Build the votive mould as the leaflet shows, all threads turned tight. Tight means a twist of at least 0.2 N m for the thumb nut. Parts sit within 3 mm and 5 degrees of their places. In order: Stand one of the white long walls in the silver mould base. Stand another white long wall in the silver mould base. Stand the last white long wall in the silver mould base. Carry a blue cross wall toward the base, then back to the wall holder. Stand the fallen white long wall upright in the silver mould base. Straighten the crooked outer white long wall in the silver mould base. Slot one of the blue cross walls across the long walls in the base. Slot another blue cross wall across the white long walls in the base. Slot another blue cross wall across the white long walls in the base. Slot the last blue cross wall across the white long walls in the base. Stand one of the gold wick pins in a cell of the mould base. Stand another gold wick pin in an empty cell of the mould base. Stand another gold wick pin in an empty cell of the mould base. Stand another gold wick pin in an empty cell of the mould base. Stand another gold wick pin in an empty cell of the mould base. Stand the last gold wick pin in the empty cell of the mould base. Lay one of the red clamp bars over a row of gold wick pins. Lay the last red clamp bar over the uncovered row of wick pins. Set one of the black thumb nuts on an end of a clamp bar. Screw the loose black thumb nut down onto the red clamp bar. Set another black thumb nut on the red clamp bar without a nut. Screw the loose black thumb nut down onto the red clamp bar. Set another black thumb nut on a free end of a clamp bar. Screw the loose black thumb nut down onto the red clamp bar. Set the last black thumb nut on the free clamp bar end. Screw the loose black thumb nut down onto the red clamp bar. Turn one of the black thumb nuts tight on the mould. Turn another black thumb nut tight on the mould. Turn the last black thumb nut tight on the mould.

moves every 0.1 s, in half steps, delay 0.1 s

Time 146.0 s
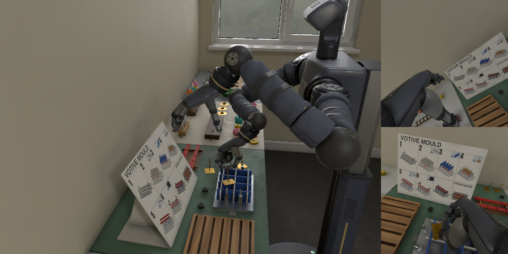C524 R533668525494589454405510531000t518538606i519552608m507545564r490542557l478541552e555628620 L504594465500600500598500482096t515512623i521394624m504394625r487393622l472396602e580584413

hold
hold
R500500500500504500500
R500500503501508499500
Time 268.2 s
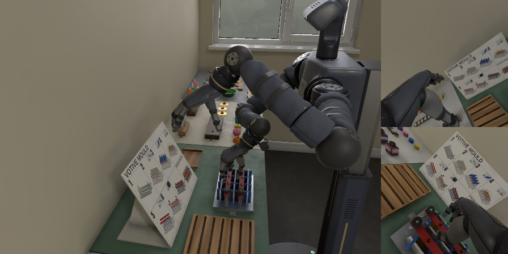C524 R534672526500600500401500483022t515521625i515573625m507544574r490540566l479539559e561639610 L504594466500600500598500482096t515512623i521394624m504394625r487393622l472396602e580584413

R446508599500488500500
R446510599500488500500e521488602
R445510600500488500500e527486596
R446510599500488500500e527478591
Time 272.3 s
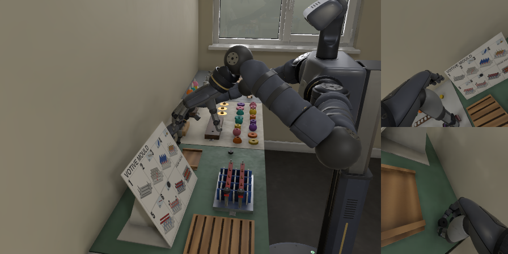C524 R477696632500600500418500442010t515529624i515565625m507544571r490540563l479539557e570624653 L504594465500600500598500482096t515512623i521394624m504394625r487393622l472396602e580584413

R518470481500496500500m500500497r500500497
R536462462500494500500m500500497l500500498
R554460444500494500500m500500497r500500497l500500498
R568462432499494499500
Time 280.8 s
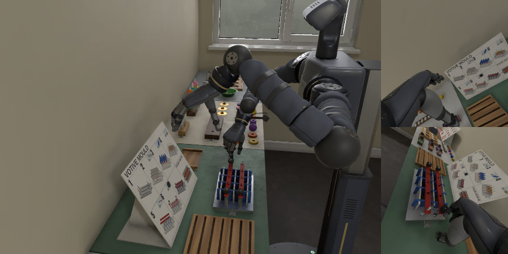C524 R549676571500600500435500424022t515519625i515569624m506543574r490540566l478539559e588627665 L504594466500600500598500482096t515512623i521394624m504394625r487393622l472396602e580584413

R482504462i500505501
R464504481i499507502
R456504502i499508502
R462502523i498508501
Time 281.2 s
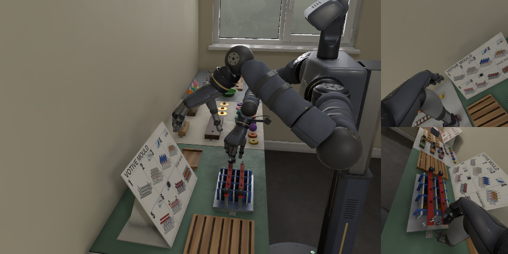C524 R546677564501600500436501423024t515519625i516572625m506543574r490540566l478539559e583629661 L504594465500600500598500482096t515512623i521394624m504394625r487393622l472396602e580584413

R477500537
R501498537
R519496531i500498500
R533496516i500497500
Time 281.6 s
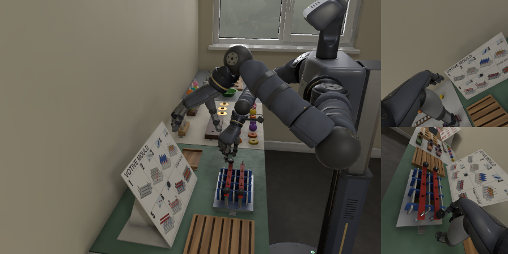C524 R543677571501600500435500424028t515519625i514580626m506543574r490540566l478539559e587625666 L504594466500600500598500482096t515512623i521394624m504394625r487393622l472396602e580584413

R538498498i501493500
R534500478i502493499
R529502458e480518478
R508502452i502500500
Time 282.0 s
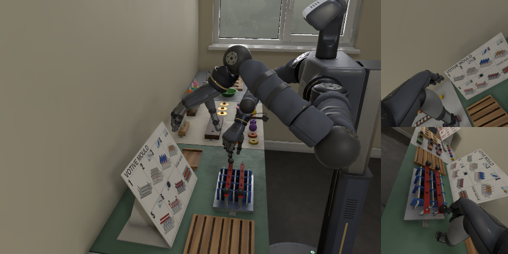C524 R549676571501600500435500424022t515519625i515569624m506543574r490540566l478539559e588627665 L503594466500600500598500482096t515512623i521394624m504394625r487393622l472396602e580584413

R483504459i501505501
R464504478i500507501
R457504500i499509501
R463500522i498507501
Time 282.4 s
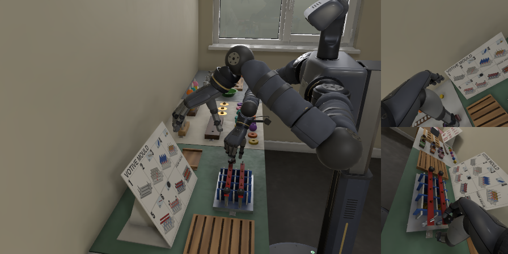C524 R546677564501600500436501423023t515519625i517571625m506543574r490540566l478539559e583629661 L504594465500600500598500483096t515512623i521394624m504394625r487393622l472396602e580584413

R477500537i498503501
R499498538
R519496531i499497500
R533496516
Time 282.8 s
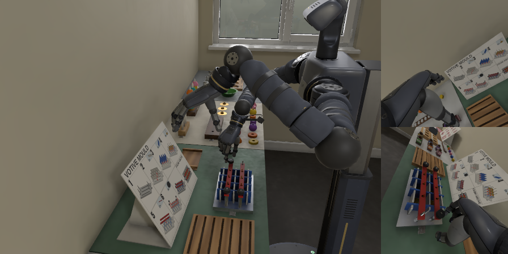C524 R543677571501600500435500424028t515519625i514580626m506543574r490540566l478539559e587625666 L504594466500600500598500482096t515512623i521394624m504394625r487393622l472396602e580584413

R538498498i500494499
R535500477i502494499
R529502458i502496500
R504504453i501502500
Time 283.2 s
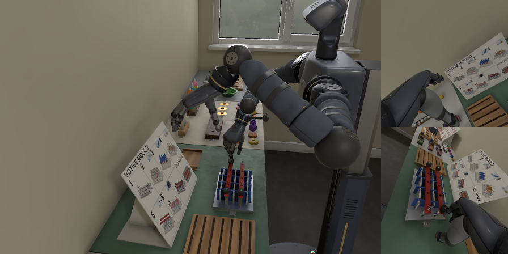C524 R549676571500600500435500424022t515519625i515569624m506543574r490540566l478539559e588628665 L504594466500600500598500482096t515512623i521394624m504394625r487393622l472396602e580584413

R481506461i500505501
R464504481i499506501
R456502502i499508501
R462500523i498507501
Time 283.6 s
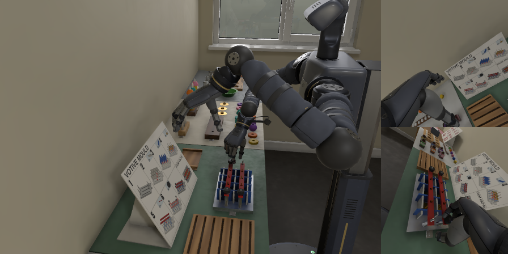C524 R546677564501600500436501423024t515519625i517572625m506543574r490540566l478539559e583629661 L504594465500600500598500482096t515512623i521394624m504394625r487393622l472396602e580584413

R477500537i498502500
R501498537
R519496531i500498500e524482527
R533498516i500497500e522490518
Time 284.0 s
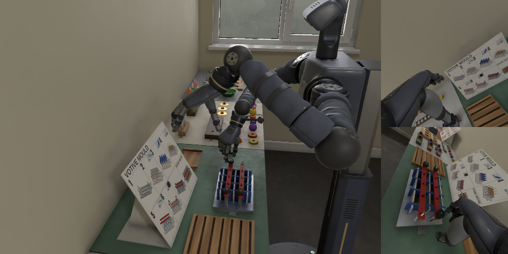C524 R543677571501600500435500424028t515519625i514580626m506543574r490540566l478539559e587625666 L504594466500600500598500482096t515512623i521394624m504394625r487393622l472396602e580584413

R538498498i501494500e514502506
R534500478i502494500
R529502458
R506502452i501502500
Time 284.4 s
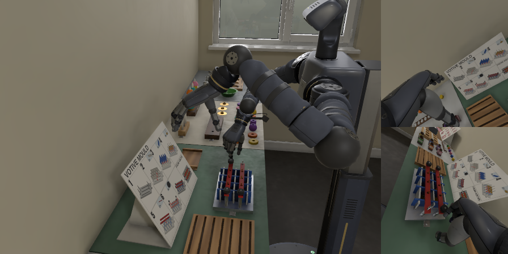C524 R549677571500600500435500424022t515519625i515569625m506543574r490540566l478539559e588627665 L504594466500600500598500482096t515512623i521394624m504394625r487393622l472396602e579584413

R483504459i500506500
R464504481i500507500
R457504500i499508501
R468502507i498507501
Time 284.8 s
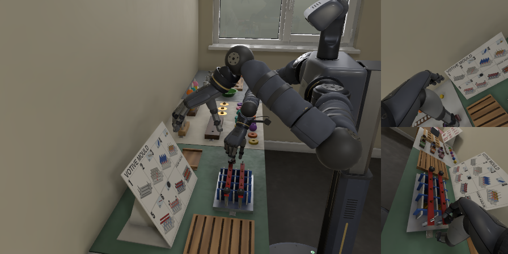C524 R546677564501600500436501423024t515519625i517572625m506543574r490540566l478539559e583629661 L504594465500600500598500482096t515512623i521394624m504394625r487393622l472396602e580584413

hold
hold
Ri500498500
Ri500497500
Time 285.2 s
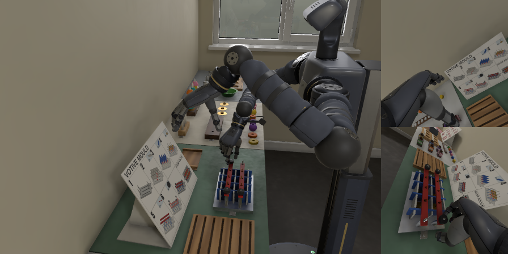C524 R543677565501600500436501424026t515519625i515577626m506543574r490540566l478539559e583629661 L504594466500600500598500482096t515512623i521394624m504394625r487393622l472396602e580584413

hold
R497500508
R492500524
R495498537i500497500
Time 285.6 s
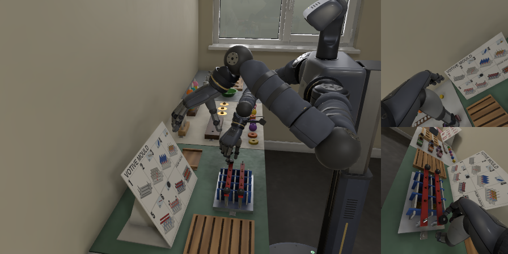C524 R543677566501600500436500424026t515519625i515577626m506543574r490540566l478539559e584628662 L504594465500600500598500482096t515512623i521394624m504394625r487393622l472396602e580584413

R511498536i500496499
R528496526
R539498508i501495499
R538498488
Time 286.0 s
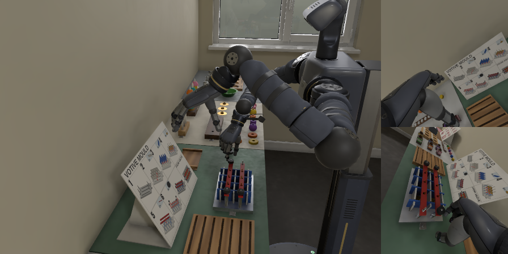C524 R545677573500600500435501424026t515519625i514576625m506543574r490540566l478539559e589626667 L504594466500600500598500482096t515512623i521394624m504394625r487393622l472396602e580584413

R530500468i502497500
R512502460i501501501
R491504460i501504501
R472504471i500506501e468504473
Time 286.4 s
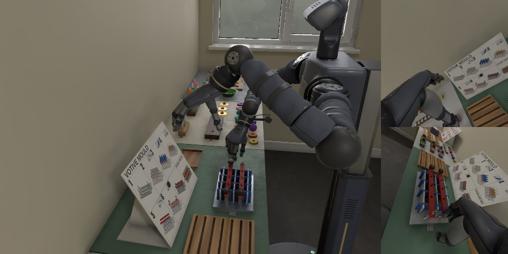C524 R550677567501600500435501424022t515519625i516567624m506543574r490540566l478539559e586630662 L504594465500600500598500482096t515512623i521394624m504394625r487393622l472396602e580584413

R459502491i499507501
R460502512i498508501
R467500532i498506501
R488500540i498501500
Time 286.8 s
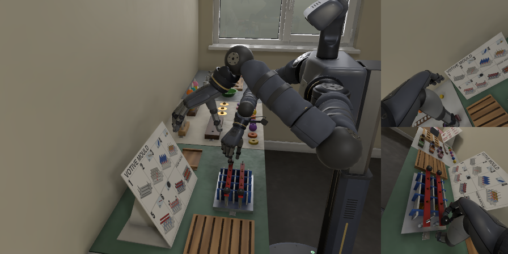C524 R543677566501600500436501423026t515519625i516577626m506543574r490540566l478539559e584627662 L504594465500600500598500482096t515512623i521394624m504394625r487393622l472396602e580584413

R511496536i499499500
R528496523i499497500
R538498506
R538500488i501495499
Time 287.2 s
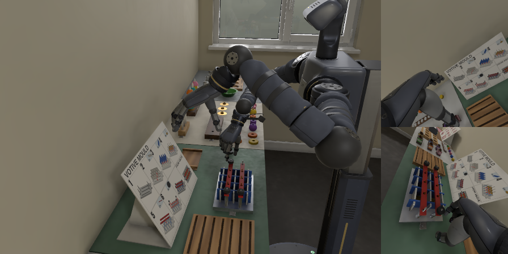C524 R545677573500600500435500424027t515519625i513579626m506543574r490540566l478539559e589625667 L504594466500600500598500482096t515512623i521394624m504394625r487393622l472396602e580584413

R533500468i502494499
R523500450i502496499
R494502454i501503501
R468506464t501502500i500503501
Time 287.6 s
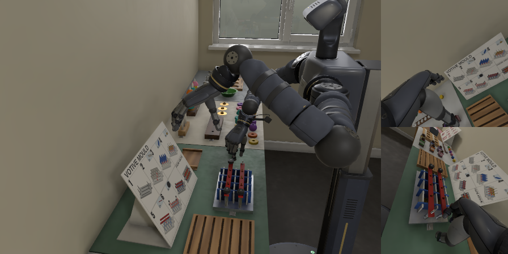C524 R550677567501600500435500424022t515519625i516568624m506543574r490540566l478539559e586629662 L504594466500600500598500482096t515512623i521394624m504394625r487393622l472396602e580584413

R447506477t501507499i500498500m500500499r500500499
R452504489500480500500t501511498i500492499m500500497r500500497l500500497
R473502497500442500500t501513497i500489498l501500497
R493500501500416500500t501511498i501490498m500500497r500500497e447426507
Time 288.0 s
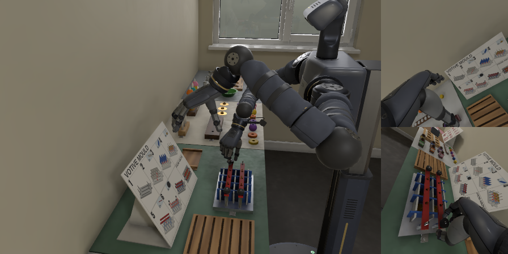C524 R542678563501600501444501417012t516527624i516565624m506543572r490540564l478539558e579626659 L504594465500600500598500482096t515512623i521394624m504394625r487393622l472396602e580584413

R499498501499410501500t499496501i499506501m500500502r500500502l500500502
R497498500500410500500t498494501i499507501r500500502l500500502
R497500500499408499500t497494501i498507501
R500500500499404499500t499497501i499503501m500501501r500500502l500500502
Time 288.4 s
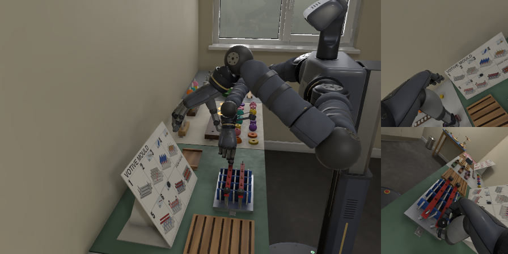C524 R541678563500600501506501400017t515524624i515570625m506543573r490540565l479539558e568616656 L504594465500600500598500482096t515512623i521394624m504394625r487393622l472396602e580584413

R500498500499400499500t500500501i500499500
R501498499499406499500t500501500i500498500l500500501
R500498497499440499500
R500500497500476500500
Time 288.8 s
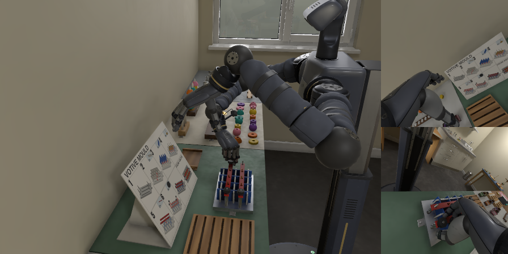C524 R541678563501600500567500426019t515523625i515570626m506544574r490540566l479539560e560617645 L504594465500600500598500482096t515512623i521394624m504394625r487393622l472396602e580584413

hold
R501500504t500505500i500494500
R500500503i500493500
Rt500505500
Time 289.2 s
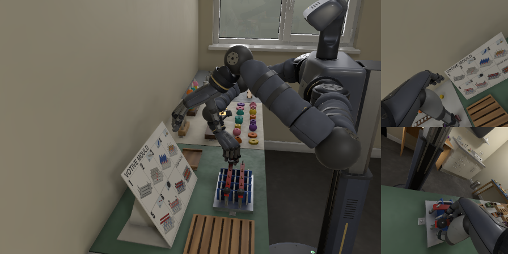C524 R541678563500600500571500429015t515526625i515567626m506544574r490540566l479539560e559617644 L504594466500600500598500482096t515512623i521394624m504394625r487393622l472396602e580584413

Rt501503499i501495499r500500499
Rt501507498i502491497m500500498r500500498l500500498
Rt501509497i502489496m500500497r500500497l501500497
R500500500500506500500t500510497m500500497r500500497
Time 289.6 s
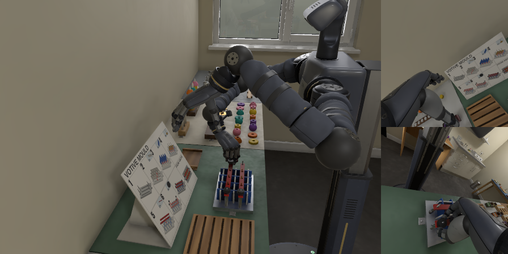C524 R541678563500600501571500429011t515528624i516564625m506544572r490540564l479539558e559617644 L504594465500600500598500482096t515512623i521394624m504394625r487393622l472396602e580584413

R500500500500536500500t500511497i501488496m500500497r500500497l501501497
R499500501500570500500i501488497m500500497r500500497e535496552
R500498503500588500500t501512497m500500497r500500497l500500498
R501500501500590503500m500500497r500500497l500500498
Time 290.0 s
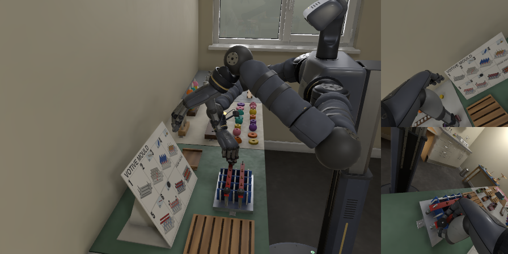C524 R541678563501600501535501406010t515529624i515564625m507544568r490540561l479540555e565616652 L504594465500600500598500482096t515512623i521394624m504394625r487393622l472396602e580584413

R500500500500590503500
R500500500500590500500t502511497m500500497r500501497l500501498e546524534
R500500500500588500500
R500500500500586500500m500500497l500501498e544554507
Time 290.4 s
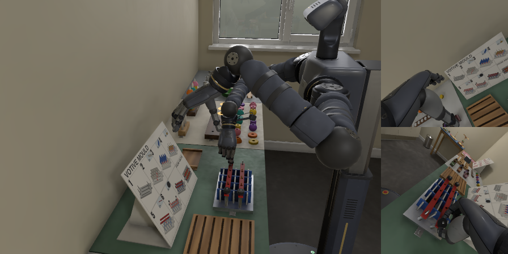C524 R541678563501600501471501404010t514529624i515564625m507544565r491541558l479541553e575620660 L504594465500600500598500482096t515512623i521394624m504394625r487393622l472396602e580584413

R500500500501588501500m500501498r499501499
R500500500501590501500
R500500500501592501500
R499500499501592501500r500501499l500501499
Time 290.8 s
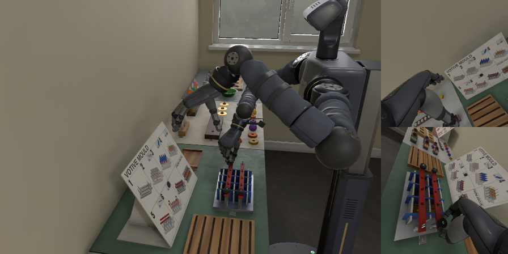C524 R541678563501600500420501440011t514529624i515564625m507545563r490542557l478541551e582634656 L504594465500600500598500482096t515512623i521394624m504394625r487393622l472396602e580584413

R499500499501592501500
R500498500501592501500e496560420
R500500500503592500500e484548415
R501500499503588500500t505513497r500501500
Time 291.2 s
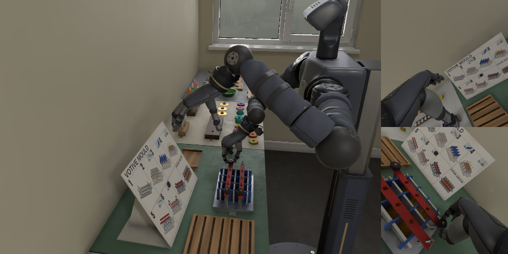C524 R541678563500600500400500503011t512528624i515563625m507545563r490542556l478542551e582646641 L504594466500600500598500482096t515512623i521394624m504394625r487393622l472396602e580584413

R502498496503564500500
R502498496501538499500t509512497i501491497e494516454
R500500497501524499500
R502498493500518500500t508511497i501492497e465482485
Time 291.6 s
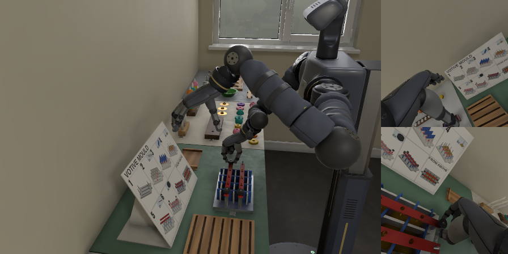C524 R541678563500600500407500537011t513528624i515563625m507545563r490543556l478542551e581651630 L504594465500600500598500482096t515512623i521394624m504394625r487393622l472396602e580584413

R502498490499516499500t507512497i502490497e408424502
R500500500501520499500e383386507
R498500507503522497500t501507498i502486496e410400495
R500500506501522499500t499508498e443432487
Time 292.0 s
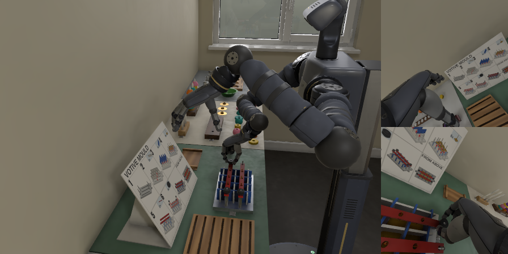C524 R541678562500600500413500549009t518530623i516563625m507545563r490543556l478542551e562634630 L504594465500600500598500482096t515512623i521394624m504394625r487393622l472396602e580584413

R503500503501520499500t499510498e460450482
R503500503501514499500i501489497e475468487
hold
hold
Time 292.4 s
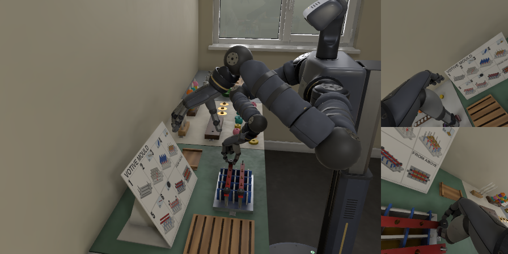C524 R541678562500600500418500557010t516529624i515563625m507545563r490543556l478542551e556626628 L504594465500600500598500482096t515512623i521394624m504394625r487393622l472396602e580584413

R501500501500500500500
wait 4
R503500503t501506499i501494499
R504500504t501500500i501500500
R502500506501500499500t500498500i500501500
Rt500497500i500503500
